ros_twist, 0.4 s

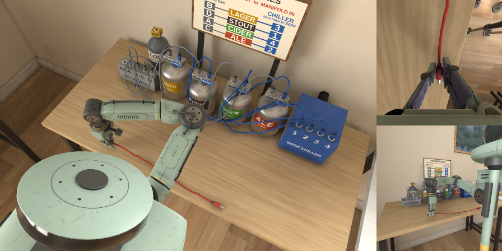R 447 322 829, 3 0 -100, -99 -13 -3, 15. Base. Camera 65 -249 1950, 47 23 -85, 46 -89 1

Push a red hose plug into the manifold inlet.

twist: {linear: {x: 0.124, y: 0.105, z: 0.140}, angular: {x: 0.00, y: -0.30, z: 1.11}}
gripper: {position: 0.000}
cmd_vel: {linear: {x: 0.000, y: 0.000}, angular: {z: 0.000}}
